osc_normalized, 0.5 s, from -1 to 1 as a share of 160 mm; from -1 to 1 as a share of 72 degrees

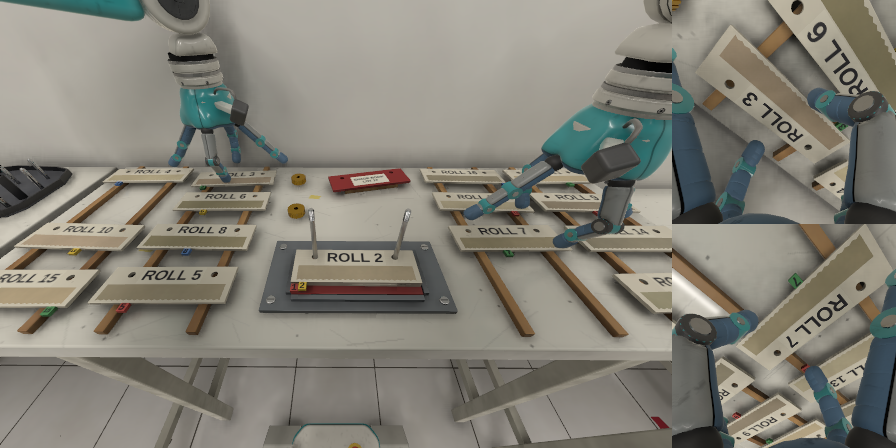R 369 -258 47, -1 0 -100, 100 1 -1, 56, tips 0 -35 123, 93 0 111, 0 35 123, -93 0 111. L 523 188 36, 1 0 -100, -100 -6 -1, 52, tips 0 33 123, 95 0 110, 0 -33 124, -94 0 111. Base. Head 0 43. Camera 159 0 233, 73 0 -68, 0 -100 0

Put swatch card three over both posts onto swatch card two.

[0.000, 0.000, 0.000, 0.000, 0.000, 0.000, 0.10, 0.000, 0.000, 0.000, 0.000, 0.000, 0.000, 0.000, 0.000, 0.000, 0.000, 0.000, 0.000, 0.003, -0.005, -0.126, 0.000, 0.001, -0.007, 0.28, 0.000, -0.032, 0.000, 0.000, 0.000, 0.000, 0.000, 0.036, 0.002, 0.000, 0.000, 0.000, 0.000, 0.000, 0.000, 0.000, 0.000]
